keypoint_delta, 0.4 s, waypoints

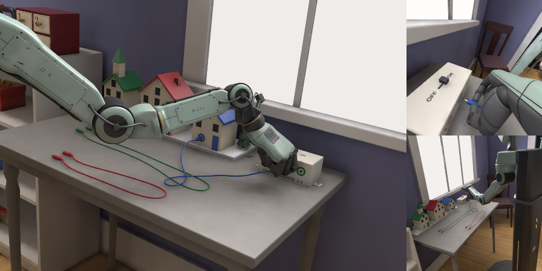R 262 530 1249, 15 93 33, 80 9 -60, 0, tips 22 42 128, 25 67 131, 8 54 76, -13 52 68. Base. Camera 1347, 3 33 94, 100 -9 0

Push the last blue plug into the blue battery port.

R506499510502500499501500499t501504498i501496498m500500500r500500500 B500500500
